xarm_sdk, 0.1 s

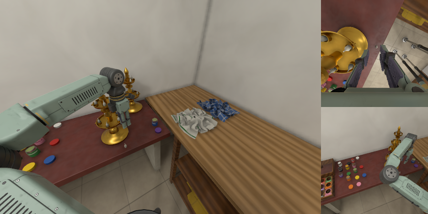R 696 -3 173, 1 0 -100, -88 -48 -1, 29. Base. Camera 238 -32 566, 76 -29 -58, -36 -93 0
arm.set_servo_cartesian([696.2, -2.8, 173.1, -179.4, -0.1, -61.1])
arm.set_gripper_position(204)
base.move(0.0, 0.0, 0.0)

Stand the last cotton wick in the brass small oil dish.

arm.set_servo_cartesian([681.2, 13.8, 130.1, -179.7, 0.1, -61.1])
base.move(0.1, 0.1, 0.0)
